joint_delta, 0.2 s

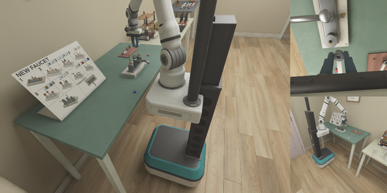R joints 40 17 115 0 47 -127, 413 -292 1025, 1 -1 -100, 100 -4 1, 23. Torso joints 525. Base. Camera -87 745 1457, 31 -70 -64, -93 -35 -8

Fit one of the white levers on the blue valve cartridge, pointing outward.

R501485559500459499491 B500500500
